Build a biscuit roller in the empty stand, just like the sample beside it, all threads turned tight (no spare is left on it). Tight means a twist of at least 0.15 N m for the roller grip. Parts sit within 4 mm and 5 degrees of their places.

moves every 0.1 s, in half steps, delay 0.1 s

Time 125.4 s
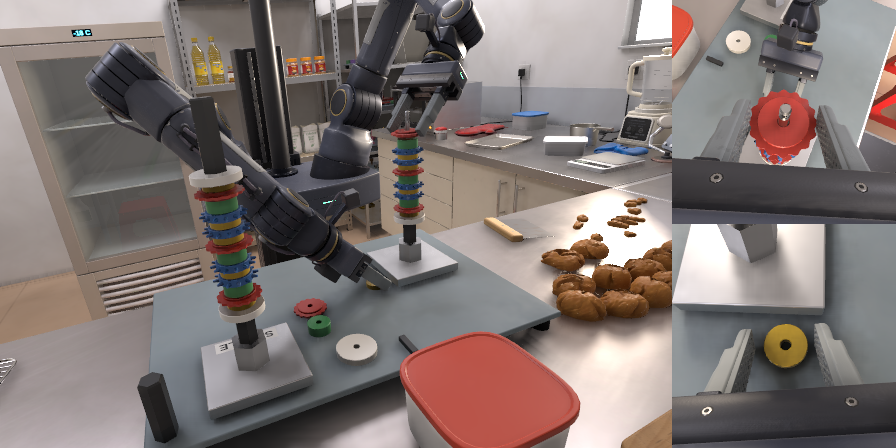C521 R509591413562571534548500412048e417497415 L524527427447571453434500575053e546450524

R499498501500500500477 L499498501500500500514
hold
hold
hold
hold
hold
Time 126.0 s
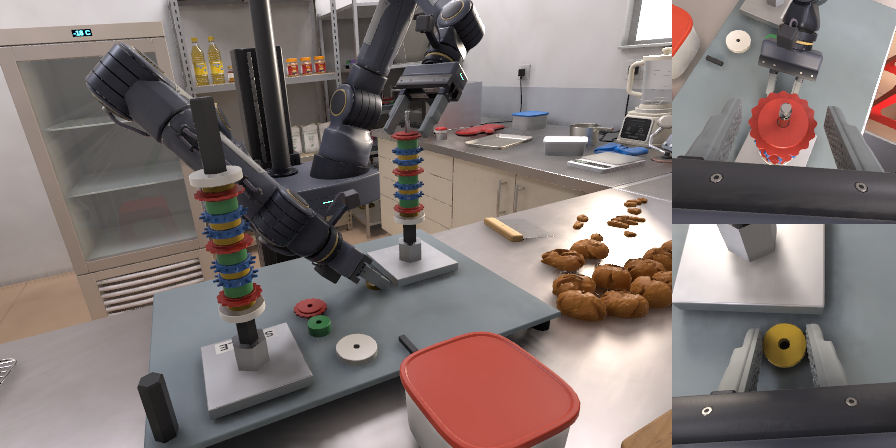C521 R509591413562571534548500412035e417497415 L524527427447571453434500575067e546450524

R499496501 L501498504
R499480501 L514496514
R500460503 L530494530
R503434500 L551498551
R508414497 L565506568
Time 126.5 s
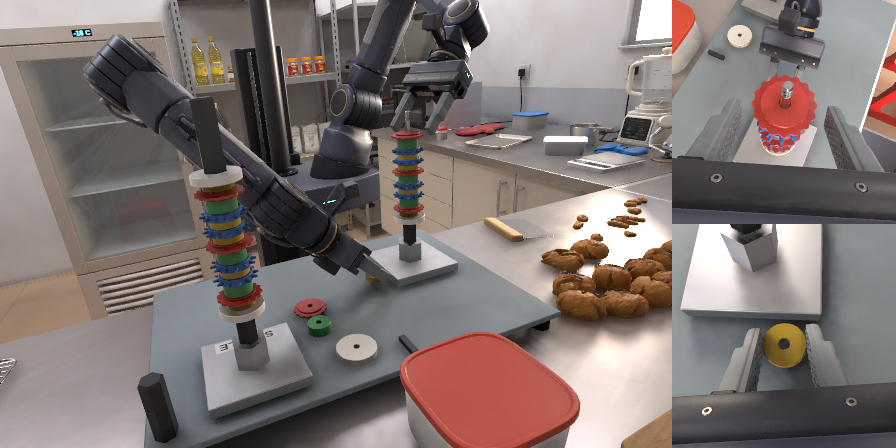C521 R509585413562571534548500412035e417494416 L529527431447571453434500575067e545449526

R516400493 L571520579
R518398490 L567532581
R518394487 L565538579
R520396489 L558536572500500500500
R520398492501498499500 L545530559
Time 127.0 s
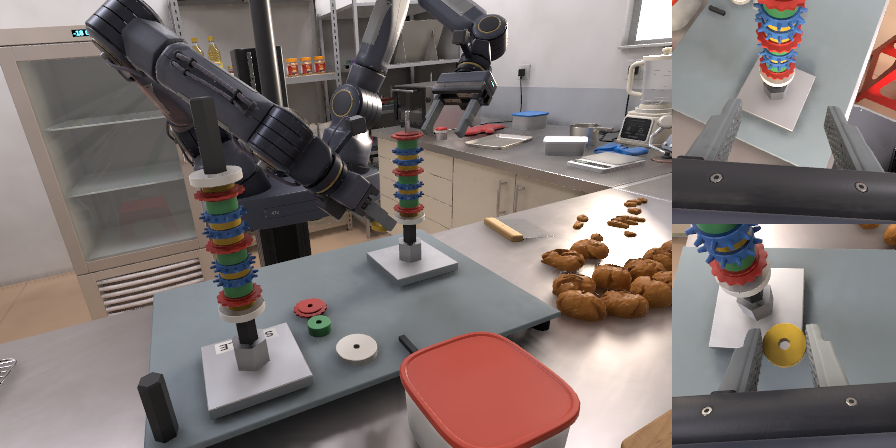C521 R513559410562571534548500412035e418479424 L547534451447570453434500575067e544448534

R520396494 L531520542
R520394497e506472523 L516510521
R520396503
R520396514499498499500 L499500501
R518402530
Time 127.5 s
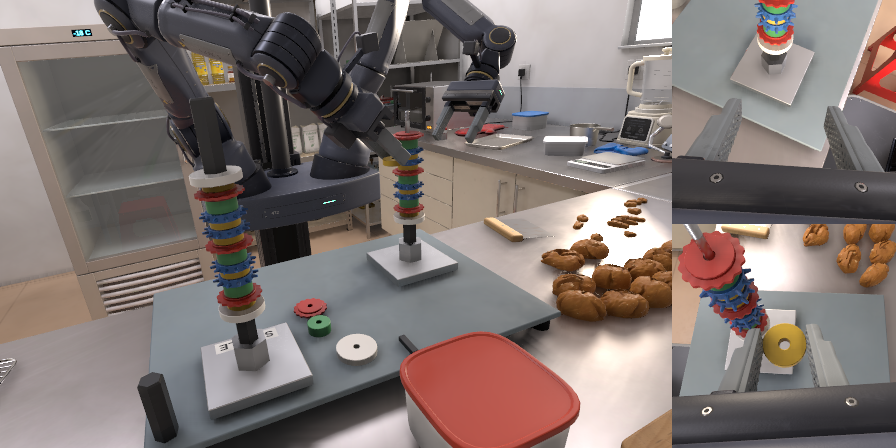C521 R519531409562571535549500413035e420470431 L553538458447570453434500575067e545449534

R520408551500496500500
R521422564
R521452566500496500500
R520480565500496500500
R516506552
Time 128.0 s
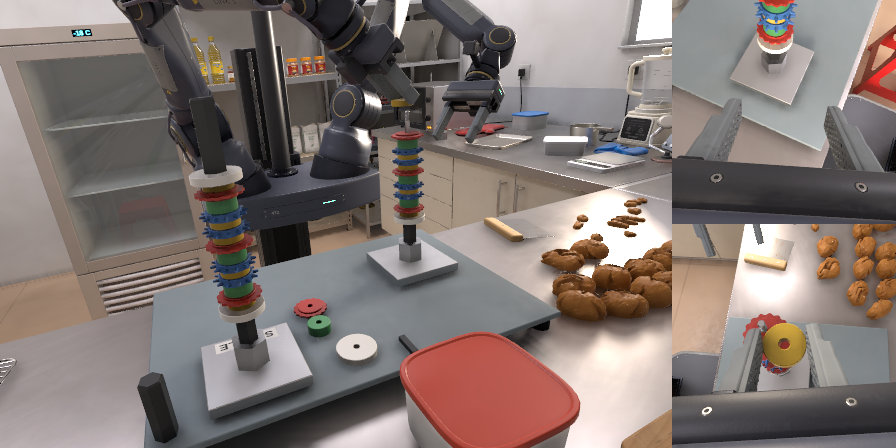C521 R525513423560571536552500414035e421461440 L553538459447571453434500575067e545449534

R510516535
R504512518
R500504508
hold
hold
